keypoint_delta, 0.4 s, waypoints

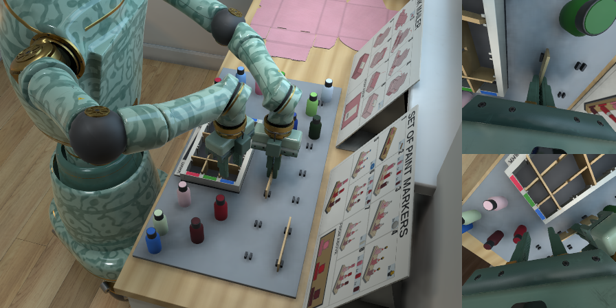R -9 864 760, 0 100 1, 65 -1 76, 36. L 94 944 808, -6 98 -20, 96 0 -28, 3. Base. Camera 983, -1 74 68, 100 1 0

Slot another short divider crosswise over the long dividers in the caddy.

R545499411484499519516500474 L478437525507500503515500492 B500500500
